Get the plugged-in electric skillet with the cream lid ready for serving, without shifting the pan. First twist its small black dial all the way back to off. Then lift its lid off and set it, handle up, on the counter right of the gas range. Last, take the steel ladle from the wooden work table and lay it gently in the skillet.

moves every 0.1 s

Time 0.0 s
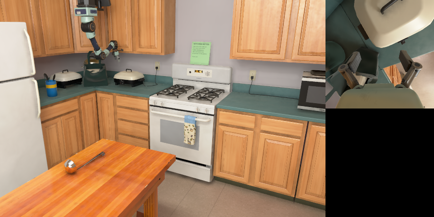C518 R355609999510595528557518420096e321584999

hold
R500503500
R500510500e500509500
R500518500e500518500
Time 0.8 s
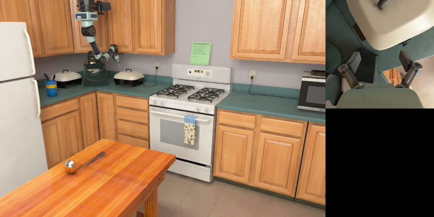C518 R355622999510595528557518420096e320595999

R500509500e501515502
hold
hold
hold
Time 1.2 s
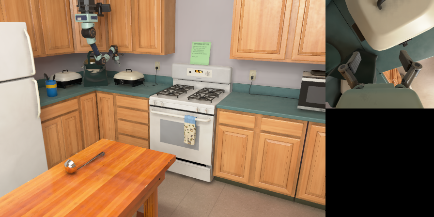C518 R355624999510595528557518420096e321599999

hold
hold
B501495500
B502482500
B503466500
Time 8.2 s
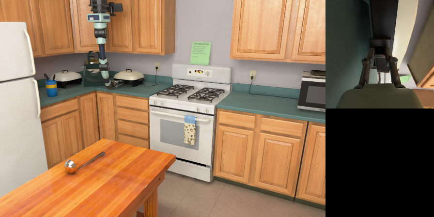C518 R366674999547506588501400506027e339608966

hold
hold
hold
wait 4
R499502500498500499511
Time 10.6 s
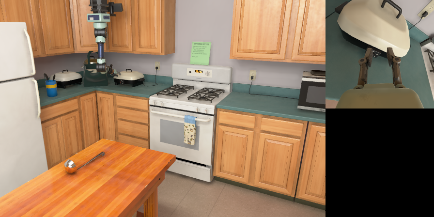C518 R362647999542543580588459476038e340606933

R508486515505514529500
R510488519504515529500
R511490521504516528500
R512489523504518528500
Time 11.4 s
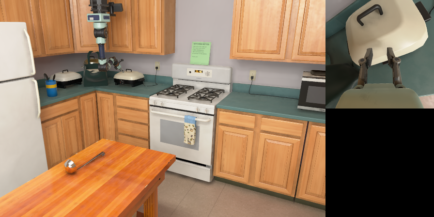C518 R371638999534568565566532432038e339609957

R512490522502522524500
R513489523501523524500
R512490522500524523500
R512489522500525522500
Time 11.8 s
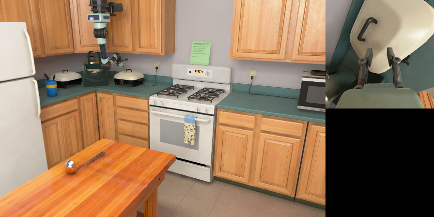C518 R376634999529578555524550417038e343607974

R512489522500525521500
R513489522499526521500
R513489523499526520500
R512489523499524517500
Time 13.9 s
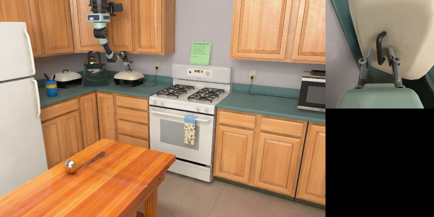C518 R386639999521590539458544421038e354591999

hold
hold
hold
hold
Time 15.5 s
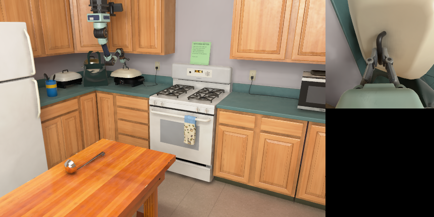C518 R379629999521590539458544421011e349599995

hold
hold
R500498500
hold
R500498501
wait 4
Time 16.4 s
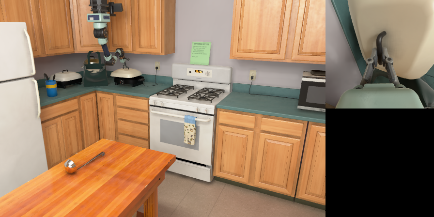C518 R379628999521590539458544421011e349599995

B500496500
B500491500
B500486500
B500482500
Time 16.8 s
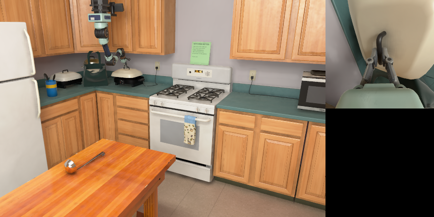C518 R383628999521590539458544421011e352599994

B500477500
B501472500
B501467500
B501463501
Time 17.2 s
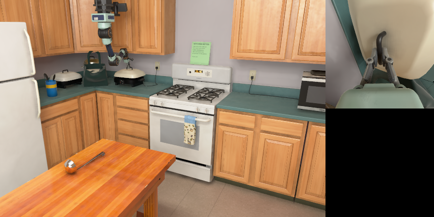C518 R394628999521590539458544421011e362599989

R501499499 B500459501
B500455500
B501451500
B501447500
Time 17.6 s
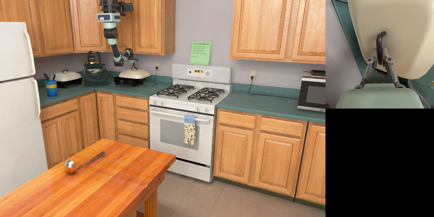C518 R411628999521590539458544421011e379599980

B501443501
B501440501
B501438500
B501435500
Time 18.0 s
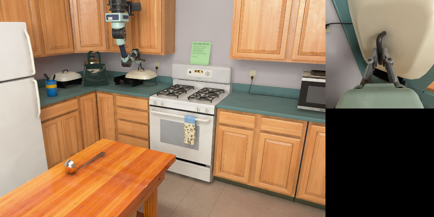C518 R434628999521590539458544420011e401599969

B501433500
B501430501
B501429501
B501426501
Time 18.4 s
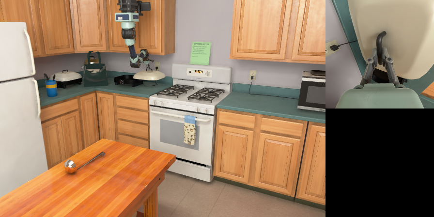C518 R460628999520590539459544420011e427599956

B501425500
B501425500
B501423501
B501422501
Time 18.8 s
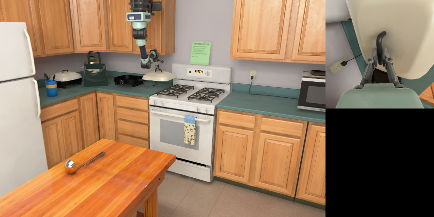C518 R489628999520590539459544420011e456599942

B501424500
B501422500
B501423501
B501425501
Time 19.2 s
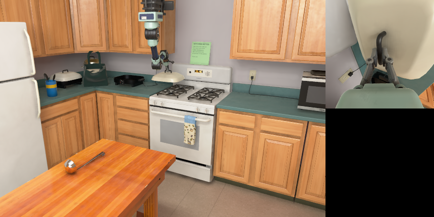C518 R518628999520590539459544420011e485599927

B502425500
B502426500
B501426501
B501429501
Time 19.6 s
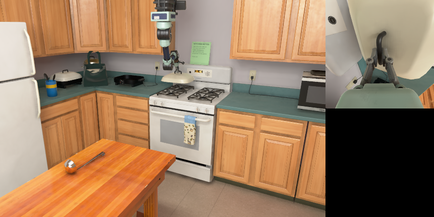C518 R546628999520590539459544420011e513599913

B501432500
B501433500
B501435501
B501439501
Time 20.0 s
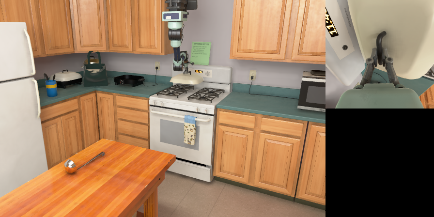C518 R571628993520590539459544420011e539599901

B501443500
B500446500
B500448500
B501453500
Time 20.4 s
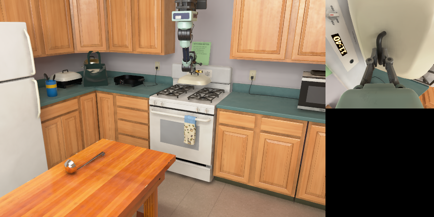C518 R591628983520590539459544420011e560599890

B501456500
B501461501
B500465501
B500469500
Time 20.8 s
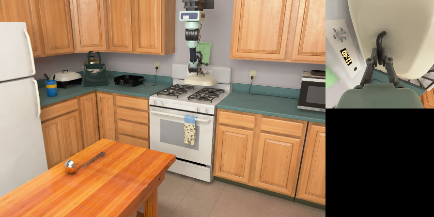C518 R605628976520590539459544420011e575599883

B500474500
B501479500
B501483500
B500488500
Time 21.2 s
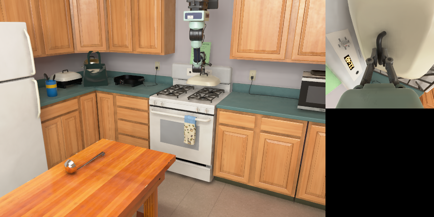C518 R613628972520590539459544420011e584599879

B500493500
hold
hold
hold
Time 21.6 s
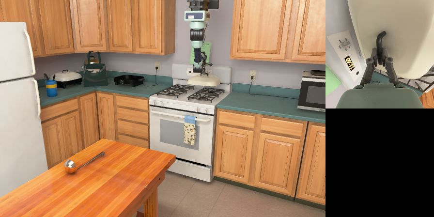C518 R614628972520590539459544420011e585599878

hold
R513499490
R526500479
R537501470
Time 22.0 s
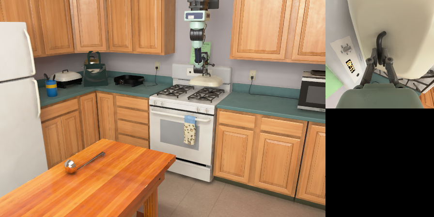C518 R621629966520590540459544420011e587600875

R540501469
R543501467
R543501466
R543501465
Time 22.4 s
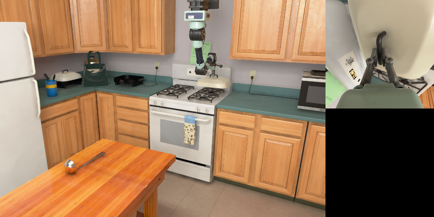C518 R639630952519590540459544420011e591602867

R543501466
R543502466
R543501466
R543503466500502499500
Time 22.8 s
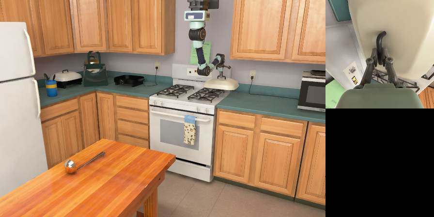C518 R658631938520590540459544420011e596603862

R543505467
R542508467
R541510467
R541513467
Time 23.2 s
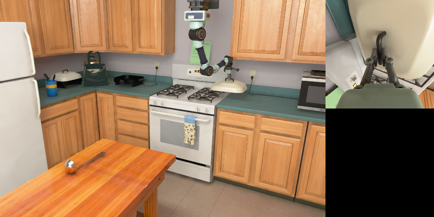C518 R675635924520589540459545421011e603602858

R541514467
R542514467
R541514467
R541513468
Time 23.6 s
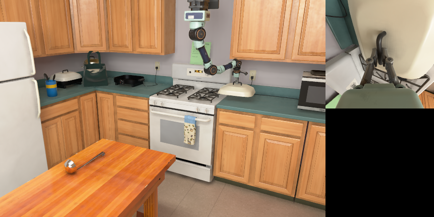C518 R693642910520589540459545421011e611600855

R541514467
R541515468
R539517469
R531522475
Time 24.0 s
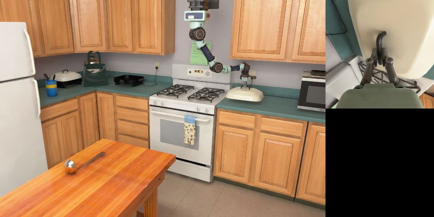C518 R710650897520589540459545421011e623594853

R523527482
R513526491
R506522496
R501516500
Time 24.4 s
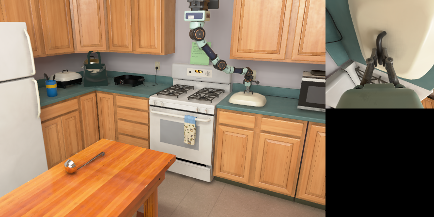C518 R715661893521589540459545421011e631588852

R500512501
R500505501
hold
hold
R500501501500500500525
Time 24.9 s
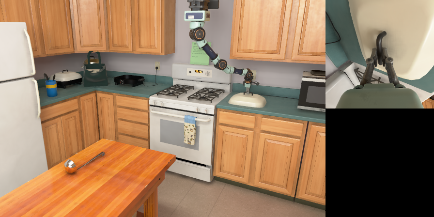C518 R715663893521589539458545421011e632587852

hold
hold
hold
hold
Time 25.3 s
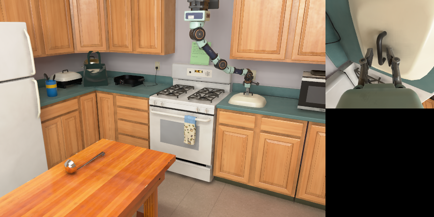C518 R715663893521589540458545421036e633587852

hold
R498494497
R495483491499500500500
R492476481496500499500
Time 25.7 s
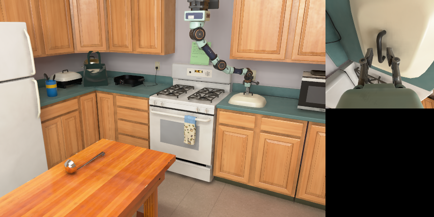C518 R714660892521590539458544421036e630589851

R490474471493500497500
R489479462491500496500
R488488455490500496500
R488494451489500496500
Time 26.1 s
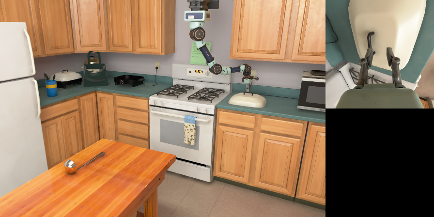C518 R710651877526592528461537416036e619597846

R488496450489499496500
R490497455490499496500
R491498460491500497500
R494498473493500498500
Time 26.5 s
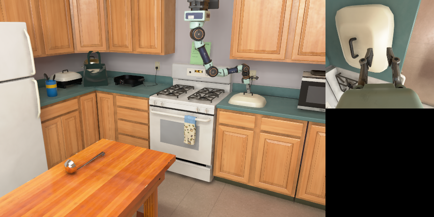C518 R705649858531594516463527411036e611601841

R497499487
hold
hold
hold
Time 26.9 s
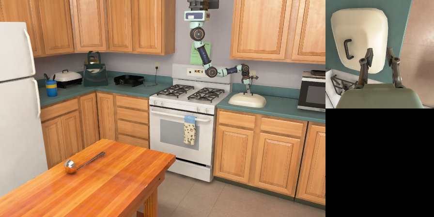C518 R705649855532594513464525410036e610602841

B498500498
B492501491
B484503480
B475504469
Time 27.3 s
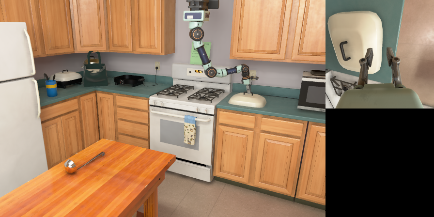C518 R703649846533594511460525412036e608602837

R500500499 B466505459
B458507450
B452509442
B446511433
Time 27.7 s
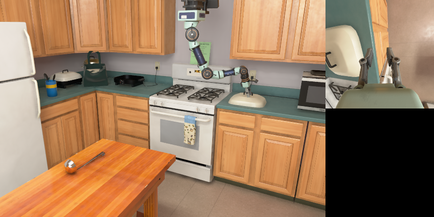C518 R691649812534594506447525419036e598602819

B442511429
B438512424
B436513421
B434514418
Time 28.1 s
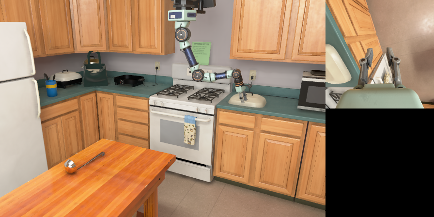C518 R665649766535594499430525433036e576602795

B433514417
B435514420
B436514421
B440512426
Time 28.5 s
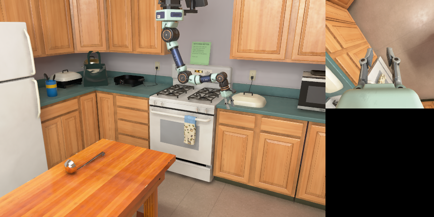C518 R626649726533594491416525451036e547602774

B444511431
B449510437
B456508446
B463506455
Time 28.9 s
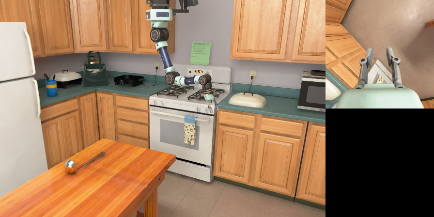C518 R593649702531594485409525467036e521602764

B470505463
B479504474
B487502484
B495500493
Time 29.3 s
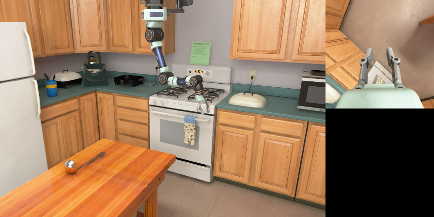C518 R578649695530594483407525473036e509602761

B495496493
B491490484
B483483472
B476478461
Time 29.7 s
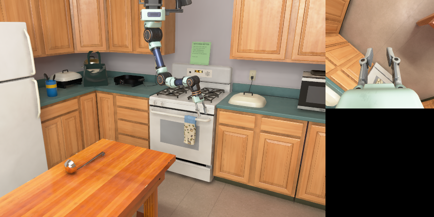C518 R570649684529594481406525478036e505602755

B469473452
B463469443
B459465436
B456462430
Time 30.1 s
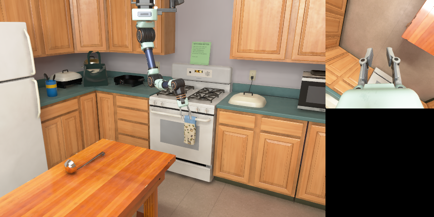C518 R537649656525594476403525495036e488602738

B452459424
B449458421
B447456418
B448457419
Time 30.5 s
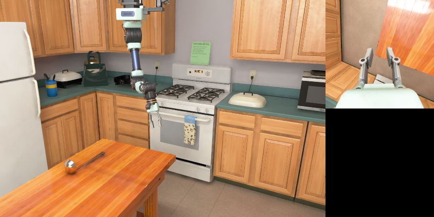C518 R486649625519594471405525518036e458602717

B449458420
B450459421
B451460424
B454461429
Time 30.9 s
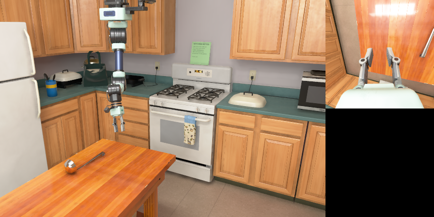C518 R432649609512594468411525539036e425602705

B459464435
B465469443
B470474451
B476479461
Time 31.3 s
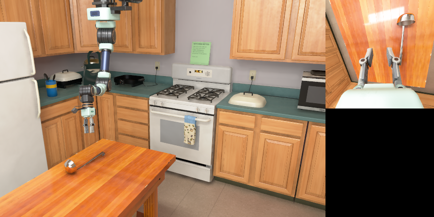C518 R392649605507594466419525553036e398602701

B482484472
B489489482
B495496492
hold
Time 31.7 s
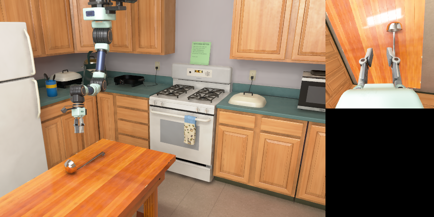C518 R381649605505594466421525556036e389602700

hold
hold
hold
hold
R500502500
